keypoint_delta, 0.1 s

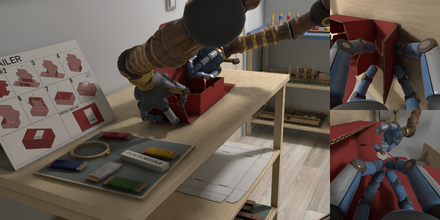R 90 366 1455, -49 8 -87, -64 -71 30, 10, tips 0 -15 179, 15 0 179, 0 15 179, -15 0 179. L -7 442 1249, 33 71 63, 40 50 -77, 59, tips 0 40 179, 40 0 179, 0 -39 179, -40 0 178. Base. Camera 485, -2 33 94, 100 5 0

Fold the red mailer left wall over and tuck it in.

R500511500504491496499485501t500499500i500500500m500500500r497497501 L506485511497503495498505497t500500500i500500500m500499500r500500501 B500500500
